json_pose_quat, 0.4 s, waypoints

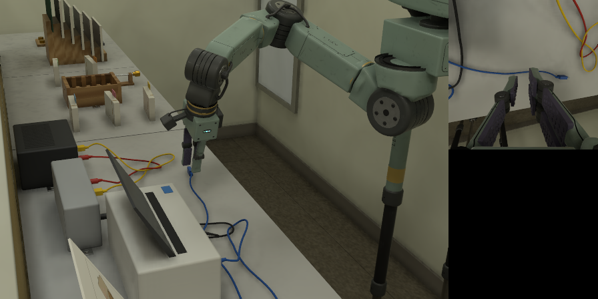R 660 -131 110, 2 -31 -95, 6 -95 31, 17. Base. Camera 1025 1044 666, -32 -86 -39, -94 34 1
{"arm": {"position": [0.660, -0.131, 0.110], "rotation": [0.159, 0.987, 0.029, 0.003], "gripper": 0.017}, "base": [0.000, 0.000, 0.000]}

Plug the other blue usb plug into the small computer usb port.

{"arm": {"position": [0.655, -0.184, 0.103], "rotation": [0.177, 0.960, -0.214, -0.040]}}
